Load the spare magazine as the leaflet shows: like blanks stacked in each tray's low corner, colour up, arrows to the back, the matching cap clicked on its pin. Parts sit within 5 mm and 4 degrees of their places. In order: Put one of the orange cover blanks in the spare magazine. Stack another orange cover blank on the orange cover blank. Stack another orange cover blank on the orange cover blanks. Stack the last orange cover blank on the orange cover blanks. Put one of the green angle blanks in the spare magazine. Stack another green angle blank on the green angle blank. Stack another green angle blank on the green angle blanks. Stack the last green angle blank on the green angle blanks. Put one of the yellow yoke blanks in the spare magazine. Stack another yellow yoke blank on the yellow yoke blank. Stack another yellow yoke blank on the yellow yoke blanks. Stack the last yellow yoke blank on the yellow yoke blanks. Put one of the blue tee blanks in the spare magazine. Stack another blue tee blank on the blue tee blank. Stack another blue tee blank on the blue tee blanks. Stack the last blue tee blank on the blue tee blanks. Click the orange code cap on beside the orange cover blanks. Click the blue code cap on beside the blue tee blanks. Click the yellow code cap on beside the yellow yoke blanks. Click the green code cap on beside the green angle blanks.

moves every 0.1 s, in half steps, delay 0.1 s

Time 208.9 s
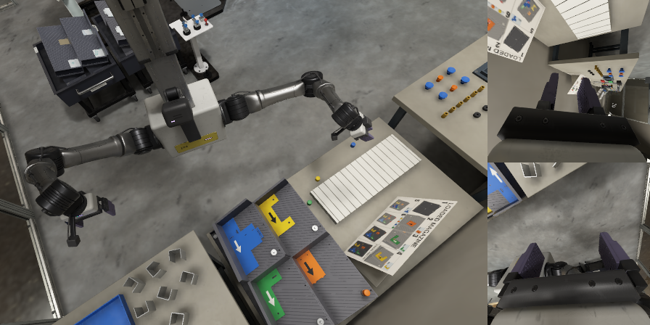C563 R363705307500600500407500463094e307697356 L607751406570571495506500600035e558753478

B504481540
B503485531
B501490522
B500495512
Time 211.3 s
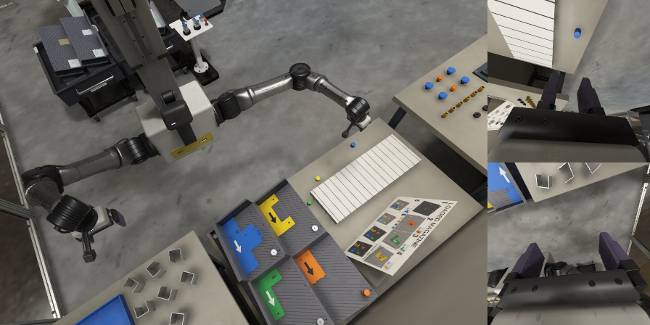C563 R372705298500600500412500452094e311697336 L614787436532594513439510579035e544753490

L521610516486468521500
L521610516486468519500
L519610516486470519500
L519610514486470519500
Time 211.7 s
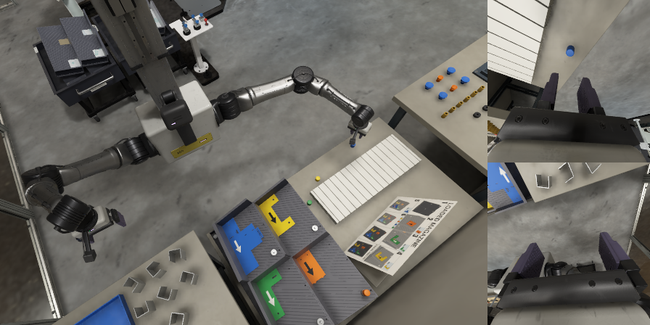C563 R372705298500600500412500452094e311697336 L619812440513599508420506559035e547754483

L519606512486472519500
L517586509489478515500
L513562507491484511500
L506532503
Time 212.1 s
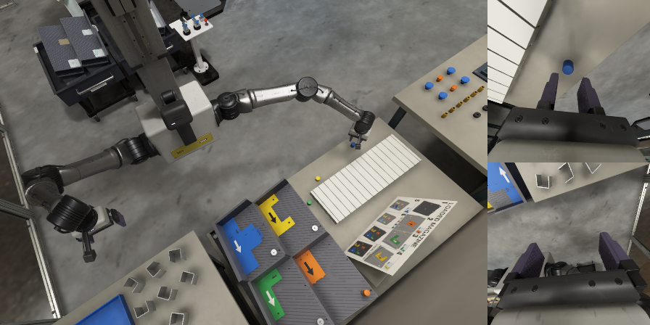C563 R372705298500600500412500452094e311697336 L622831442501600501411500545035e550759471

L502512502
hold
L500500500
L500504500
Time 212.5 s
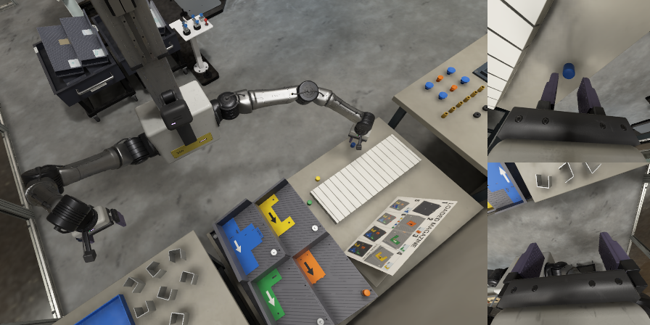C563 R372705298500600500412500452094e311697336 L622832442500600500410500544035e550759470

L500522500
L498542498
L498552498
L500548500500500502465
